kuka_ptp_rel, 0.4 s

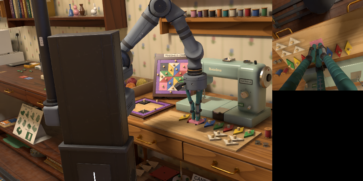R joints 7 77 35 121 -7 28 -83, 252 -339 833, 0 0 -100, 14 99 0, 11. Torso joints 733. Base. Camera -1140 -462 1376, 93 26 -28, 25 -97 -8

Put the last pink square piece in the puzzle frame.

PTP_REL {A1 -10.31, A2 -4.40, A3 -0.80, A4 2.06, A5 0.39, A6 -1.61, A7 15.41}
GRIP(0.9)
